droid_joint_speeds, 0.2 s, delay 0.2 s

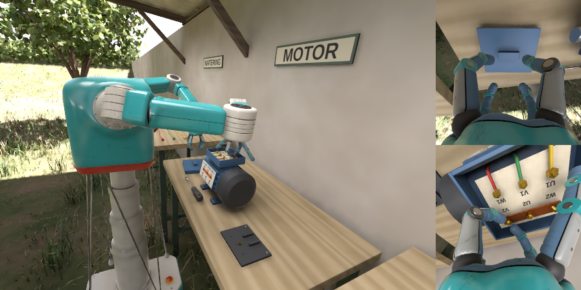R joints 78 40 -68 96 -95 91 -139, 464 -125 963, 0 1 -100, 88 48 1, 15, tips 0 -14 112, 96 0 108, 0 14 112, -96 0 109. L joints 86 59 -98 119 -96 65 27, 383 214 895, 1 0 -100, 63 -78 1, 64, tips 0 38 123, 38 0 123, 0 -39 123, -38 0 123. Torso joints 468. Base. Camera 81 -885 1291, 35 88 -32, 93 -36 5

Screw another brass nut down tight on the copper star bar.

[0.00, -0.01, -0.01, -0.03, 0.00, -0.01, -0.16, 0.88, 0.000, 0.000, 0.000, 0.000, 0.000, 0.000, 0.000, 0.000, 0.000, 0.000, 0.000, 0.000, 0.00, 0.00, 0.00, 0.00, 0.00, 0.00, 0.00, 0.50, 0.000, 0.000, 0.000, 0.000, 0.000, 0.000, 0.000, 0.000, 0.000, 0.000, 0.000, 0.000, 0.000, 0.000, 0.000, 0.00]
